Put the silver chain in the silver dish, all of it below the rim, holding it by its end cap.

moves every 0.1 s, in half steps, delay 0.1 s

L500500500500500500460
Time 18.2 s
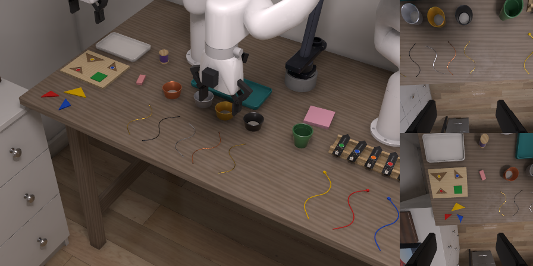C542 R423713613500600500582500442089e524641646 L515726529500600500582500443089e617643554

L498504507500494500460
L492510519500484500460
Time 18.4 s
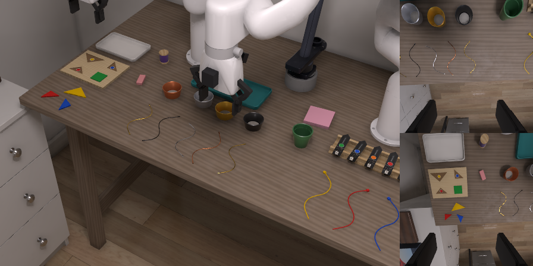C542 R423713613500600500582500442089e524641646 L515726529500600500582500443087e617643554

L484520535500474500460
L478526547500466500460
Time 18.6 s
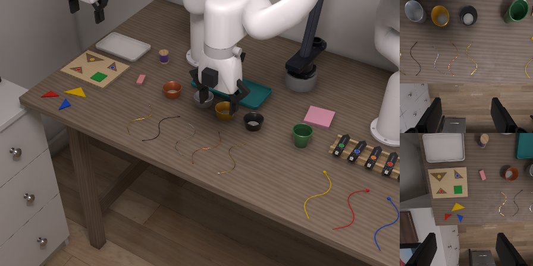C542 R423713613500600500582500442089e524641646 L514728532500600500586500449072e617643554

L474534561500462500460
L468540570500460500460
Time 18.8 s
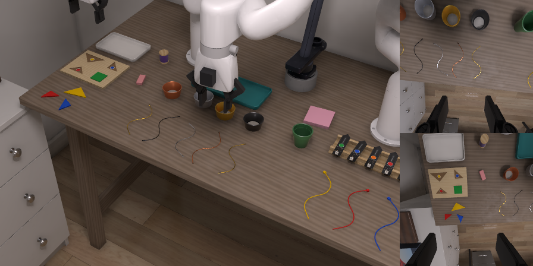C542 R423713613500600500582500443089e524641646 L512731537500600500592500460054e615643554

L463542579500460500468
L465544578500460500500
